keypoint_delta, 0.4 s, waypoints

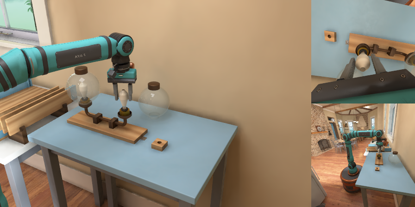R -138 520 1109, 0 100 -1, -99 0 11, 47. Base. Camera 698, 0 44 90, 100 1 0

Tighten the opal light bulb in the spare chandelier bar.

R501500499475499560522499444 B500500500
